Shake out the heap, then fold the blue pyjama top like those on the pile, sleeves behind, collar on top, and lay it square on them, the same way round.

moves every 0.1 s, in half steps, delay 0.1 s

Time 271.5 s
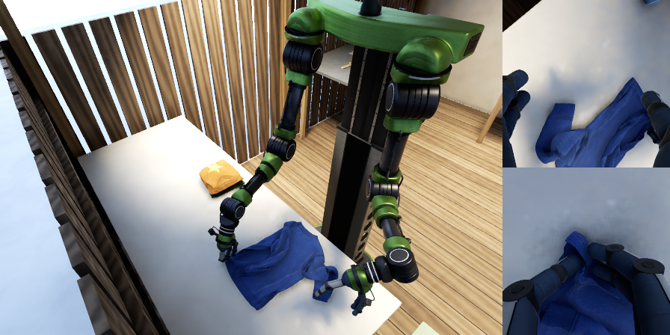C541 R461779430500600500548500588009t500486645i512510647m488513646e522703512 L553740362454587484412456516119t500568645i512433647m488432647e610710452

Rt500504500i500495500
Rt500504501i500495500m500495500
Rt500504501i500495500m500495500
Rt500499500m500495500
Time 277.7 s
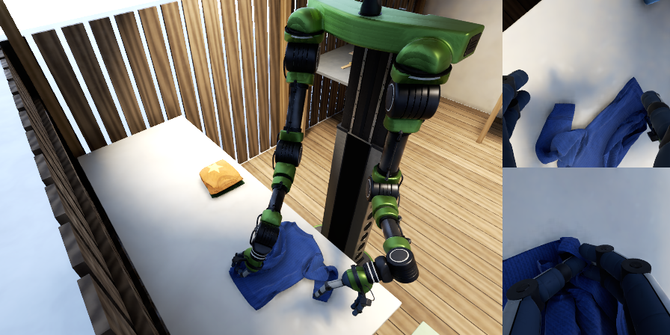C541 R470775417440575528487456589000t500491644i512501647m488503646e528696495 L553740362454587484412456516119t500568645i512433647m488432647e610710452

Rt500484502i500520500m500519501
Rt500486502i500517501m500515501
Rt500493501i500510501m500507501
Rm500502500
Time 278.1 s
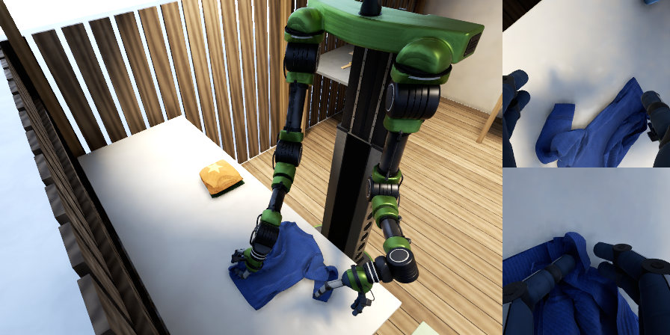C541 R470775417440575528487456589025t500478645i512519646m488521646e528696495 L553740362454587484412456516119t500568645i512433647m488432647e610710452

Ri500501500
Rm500499500
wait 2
R504490499 L500506508501502496500t500491500i500508500m500508500
R509478496498498498500 L498514517500502490500t500487500i500512500m500512500
R513462493495496497500 L496524528500506482500t500488500i500511500m500511500
R515448495492496493500t500501500 L493532536501508475500t500488500i500511500m500511500
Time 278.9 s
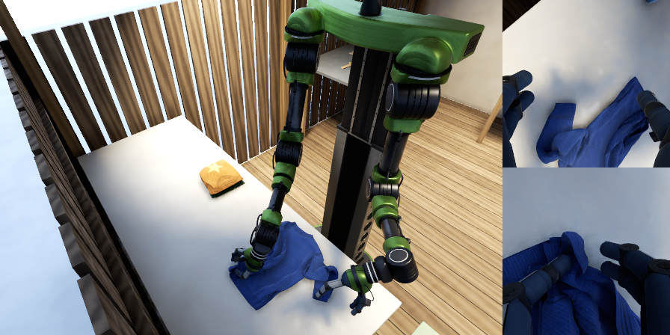C541 R471774417440575528487456589030t500475646i512523647m488522647e528697495 L553741362455588485411457516104t500561645i512440647m488439647e610710452

R514438499488498492500t500501500 L493536542502510471500t500488500i500512500m500512500
R510432510484498491500 L491540545504512471500t500488500i500512500m500512500
R502430530477502489500 L491540545504512472500t500488500i500512500m500512500
R496432550475504487500 L492538541505510476500t500488500i500512500m500512500
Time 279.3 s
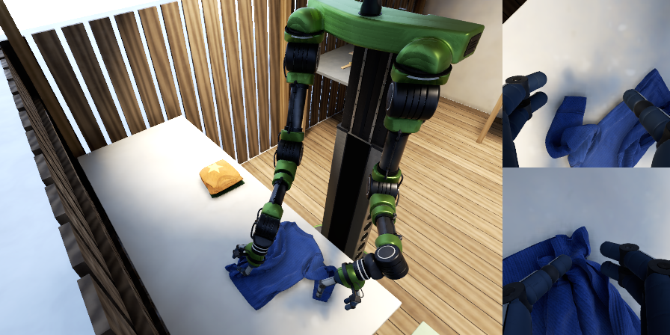C541 R473765416443579523484462591030t500476646i512523647m488522647e530700500 L552746368467594487407470520076t500546645i512453647m488453647e611710454

R494448546479504490500 L495528532504508483500t500488500i500512500m500512500
Lt500488500i500512500m500512500
R499486515 Lt500489500i500512500m500512500
Lt500497499i500503499m500503499
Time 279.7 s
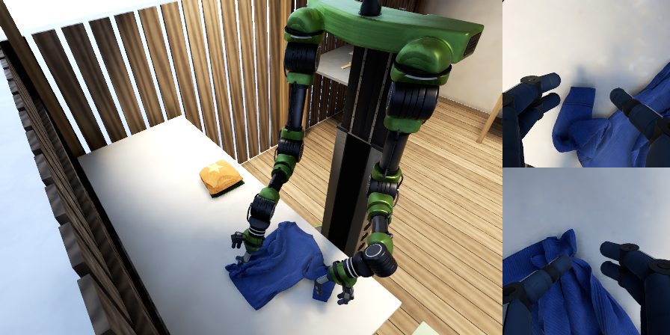C541 R473757422448584514484474595029t500476646i512523647m488522647e531704511 L552752373477597491405480524048t500532646i512467647m488467647e611710454

Lt500489497i500509498m500509498
Lt500498500i500502500m500502500
Rm500501500 Lt500491498i500508499m500508499
R495486526493502497500t500491500i500509500m500509500 L500504510499500496500t500502502i500500501m500501501
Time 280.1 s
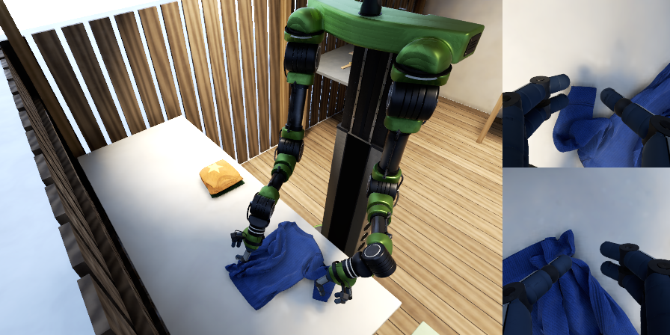C541 R473757422448584514484474595029t500476646i512523647m488522647e532704511 L552752373477597492405480524030t500522644i512476646m488475646e611710454

R486468560482504492500t500483500i500517500m500518500 L496516519502504489500t500495499i500504499m500504499
R478452599473506487500t500476500i500524500m500524500 L494524528503506485500t500504502i500498501m500498501
R476444624468508484500t500473500i500527500m500527500 L493528532504508481500
R475444632466508485500t500473500i500526500m500526500 L493528532504510481500m500498501
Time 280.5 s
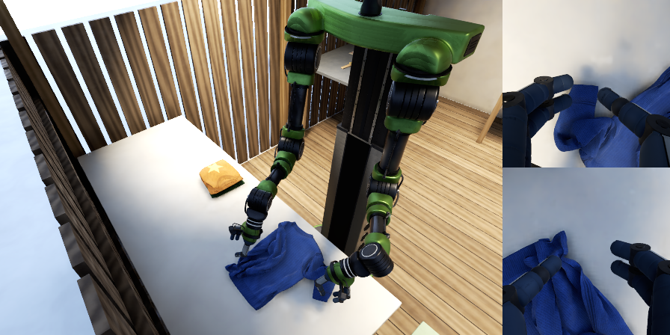C541 R471753428451587509484481597059t500461646i512537647m488537647e533707519 L551754375481598493405484525025t500521644i512478646m488478646e611710455

R479450631468510484500t500480499i500520499m500520499 L494526528504510481500t500502500
R482456625470512484500t500488499i500513499m500513499 L495526524505508485500
R487458619471516482500 L496524521504506489500
R488462615473520481500 L496522519503504493500
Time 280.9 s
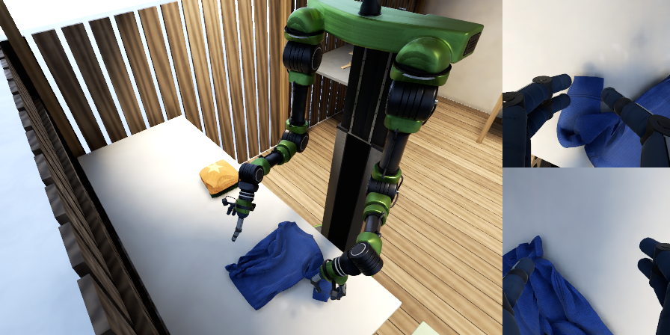C541 R468745448459591495488500599113t500434646i512564647m488564647e540710536 L550759379491599495405493530031t500525646i512476647m488476647e611710454

R490462617475522479500t500499500 L496522519503504495500
R493466618475522479500i500501500 L496520519503502495500
R495468618475522479500 L498520517503502495500
R497470619475522479500 L497518515501502496500
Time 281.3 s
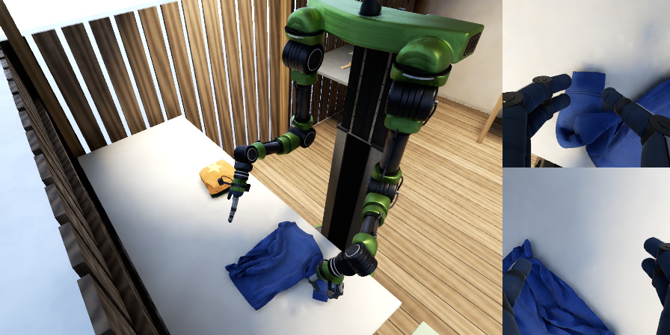C541 R466740466468594486500515599118t500432645i512567647m488567647e549709545 L550762382494600497405496532031t500525645i512476647m488476647e611710454

R497472619477522478500 L497518515501504496500
R499474621477522478500 L499516513501504496500
R500478623477522478500 L498514511503504495500
R501482620477522480500 L498512509
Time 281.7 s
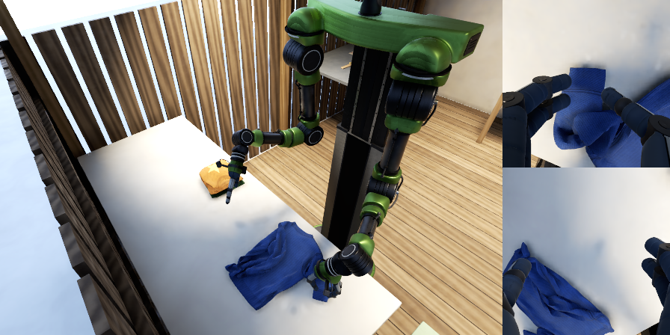C541 R466735484477594476514527595119t500432645i512567646m488567647e558708546 L549765384497600498406498533031t500525645i512476647m488476647e611710454

R502486614478520482500 L497510507501502496500
R503490598482516483500
R505492579485514487500 L501504504502502498500
R504496554490510490500
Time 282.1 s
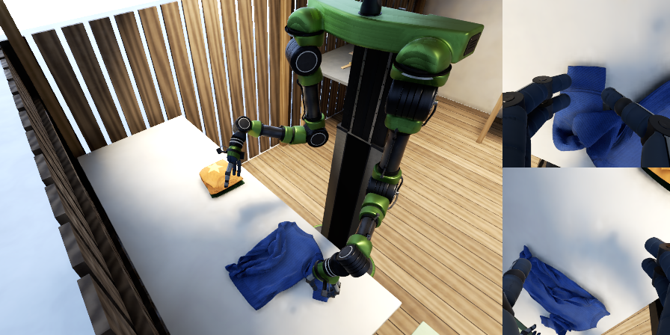C541 R466733501484593466527537589119t500432645i512567646m488567647e563708542 L549767385499600499406500534031t500525645i512476647m488476647e611710453

R503498532
hold
hold
hold
